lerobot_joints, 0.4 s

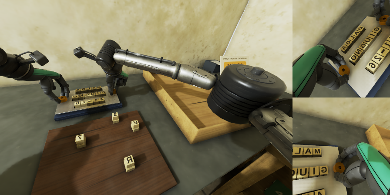R joints 118 13 -92 70 61 -77 85, 720 11 43, 6 15 -99, 94 -35 1, 21, tips 13 28 124, 25 63 126, 6 64 125, -9 41 57, -21 41 52. L joints 126 53 -101 90 90 -54 28, 681 205 45, -5 -14 -99, -97 23 2, 23, tips 15 -27 124, 24 -65 125, 6 -65 124, -10 -41 57, -21 -41 52. Torso joints 78. Base. Head -13 14. Camera 259 -21 329, 79 -22 -58, -21 -97 9
{"right_j1.pos": 118.3, "right_j2.pos": 12.6, "right_j3.pos": -91.8, "right_j4.pos": 70.2, "right_j5.pos": 60.5, "right_j6.pos": -77.0, "right_j7.pos": 84.5, "right_grip.pos": 22, "right_thumb_x.pos": 13.5, "right_thumb_y.pos": 28.0, "right_thumb_z.pos": 123.9, "right_index_x.pos": 24.7, "right_index_y.pos": 63.3, "right_index_z.pos": 125.5, "right_middle_x.pos": 6.0, "right_middle_y.pos": 64.5, "right_middle_z.pos": 124.6, "right_ring_x.pos": -9.4, "right_ring_y.pos": 40.7, "right_ring_z.pos": 57.4, "right_little_x.pos": -21.4, "right_little_y.pos": 40.9, "right_little_z.pos": 52.0, "left_j1.pos": 126.2, "left_j2.pos": 53.2, "left_j3.pos": -101.2, "left_j4.pos": 89.8, "left_j5.pos": 90.0, "left_j6.pos": -54.4, "left_j7.pos": 28.2, "left_grip.pos": 24, "left_thumb_x.pos": 14.9, "left_thumb_y.pos": -27.4, "left_thumb_z.pos": 123.7, "left_index_x.pos": 23.6, "left_index_y.pos": -65.2, "left_index_z.pos": 125.0, "left_middle_x.pos": 6.5, "left_middle_y.pos": -64.8, "left_middle_z.pos": 124.4, "left_ring_x.pos": -9.6, "left_ring_y.pos": -41.0, "left_ring_z.pos": 57.1, "left_little_x.pos": -21.3, "left_little_y.pos": -40.8, "left_little_z.pos": 51.9, "t1.pos": 78.5, "forward.pos": 0.0, "left.pos": 0.0, "turn_left.pos": 0.0, "pan.pos": -13.2, "tilt.pos": 14.0}

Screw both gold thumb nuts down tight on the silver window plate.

{"right_j1.pos": 118.8, "right_j2.pos": 4.5, "right_j3.pos": -92.4, "right_j4.pos": 61.4, "right_j5.pos": 58.9, "right_j6.pos": -88.4, "right_j7.pos": 100.0, "right_grip.pos": 6, "right_thumb_x.pos": 18.7, "right_thumb_y.pos": 53.8, "right_thumb_z.pos": 114.8, "right_index_x.pos": 21.6, "right_index_y.pos": 48.0, "right_index_z.pos": 120.1, "right_middle_x.pos": 6.0, "right_middle_y.pos": 53.0, "right_middle_z.pos": 120.4, "right_ring_x.pos": -10.4, "right_ring_y.pos": 41.5, "right_ring_z.pos": 56.8, "right_little_x.pos": -21.2, "right_little_y.pos": 41.2, "right_little_z.pos": 51.3, "left_j1.pos": 121.8, "left_j2.pos": 51.8, "left_j3.pos": -96.2, "left_j4.pos": 81.5, "left_j5.pos": 106.6, "left_j6.pos": -56.1, "left_j7.pos": -3.8, "left_grip.pos": 8, "left_thumb_x.pos": 18.0, "left_thumb_y.pos": -53.4, "left_thumb_z.pos": 114.7, "left_index_x.pos": 21.6, "left_index_y.pos": -52.8, "left_index_z.pos": 121.1, "left_middle_x.pos": 5.5, "left_middle_y.pos": -53.8, "left_middle_z.pos": 120.4, "left_ring_x.pos": -10.4, "left_ring_y.pos": -42.8, "left_ring_z.pos": 55.8, "left_little_x.pos": -21.3, "left_little_y.pos": -41.6, "left_little_z.pos": 51.0, "t1.pos": 78.2, "forward.pos": -0.1, "left.pos": 0.0, "turn_left.pos": 0.0, "pan.pos": -13.3, "tilt.pos": 14.0}
